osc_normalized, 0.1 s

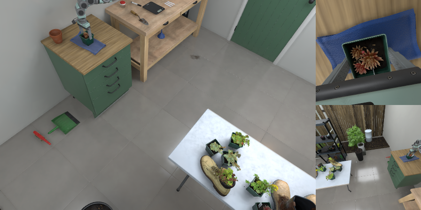R 663 164 993, -1 0 -100, 70 -71 0, 93. Base. Camera 375 1830 2268, -15 -54 -83, -98 17 7

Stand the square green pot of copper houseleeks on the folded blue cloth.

[-0.001, 0.000, -0.004, 0.000, 0.000, 0.000, -0.66, 0.000, 0.000, 0.000]
